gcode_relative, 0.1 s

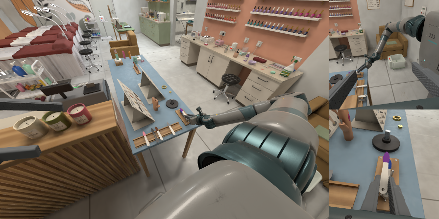R 481 -563 79, 77 -15 -61, -20 -98 -1, 18. L 399 75 576, -31 -88 -35, -95 29 10, 128. Base. Camera 119 -50 780, 55 -42 -72, -60 -80 0

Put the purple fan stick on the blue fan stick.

T1 G91 G1 X0.2 Y-0.7 Z-0.4 A0.0 B0.0 C0.0 S12.4
